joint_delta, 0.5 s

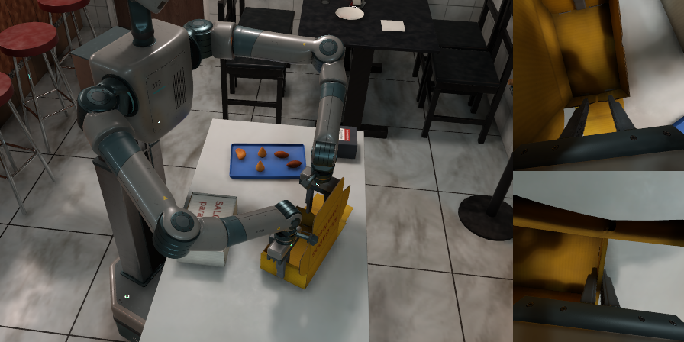R joints 72 26 -99 88 74 -74 65, 612 -121 34, 0 -1 -100, 1 -100 1, 9. L joints 92 23 -122 93 90 -59 -22, 607 121 85, -1 0 -100, -100 2 1, 46. Torso joints 810. Base. Camera 1052 -1014 1371, -38 63 -67, 85 52 0

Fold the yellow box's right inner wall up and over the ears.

R493498490483501525495498 L490497495492492507501501 T498 B500500500
